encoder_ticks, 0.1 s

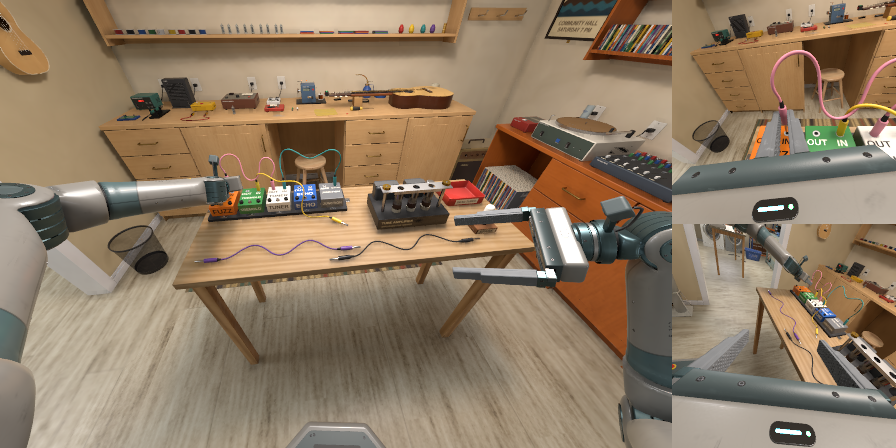R joints 16 43 20 133 -77 87 -28, 460 -249 239, 35 84 -42, 94 -32 13, 128. L joints 90 45 -112 81 17 -50 99, 898 442 118, 87 30 -40, 32 -95 -1, 13. Torso joints 666. Camera 139 1 578, 75 2 -67, 2 -100 0
2230,2538,2273,3564,1177,3034,1731,128,3069,2557,776,2964,2239,1484,3171,13,666

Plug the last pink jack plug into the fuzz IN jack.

2230,2538,2273,3564,1177,3034,1731,128,3053,2553,780,2954,2221,1488,3185,0,666
